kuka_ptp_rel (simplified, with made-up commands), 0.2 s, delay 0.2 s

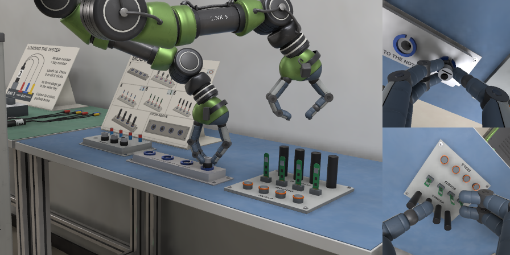R joints 20 -3 101 -18 -61 -152, 471 -397 183, 0 0 -100, -71 71 0, 32, tips 0 -25 129, 12 24 131, -12 24 131. L joints -42 20 48 26 -35 139, 457 -157 54, -2 2 -100, 41 -91 -3, 11, tips 0 16 145, 12 -12 146, -12 -13 147. Torso joints 836. Base. Camera -533 -1002 388, 72 66 -20, 68 -73 2

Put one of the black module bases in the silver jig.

R: GRIP(32.7)
L: PTP_REL {A1 0.00, A2 0.20, A3 -0.71, A4 0.35, A5 0.46, A6 -0.43}
L: GRIP(0.0)
